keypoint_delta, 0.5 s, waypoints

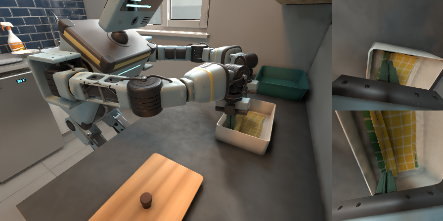R 252 387 518, 12 99 -7, 83 -14 -54, 3. L 370 391 697, 12 99 -8, 82 -14 -56, 2. Base. Camera 436, 0 51 86, 100 1 0

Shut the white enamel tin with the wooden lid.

R500507499474501518507500496 L502507500505501497471502519
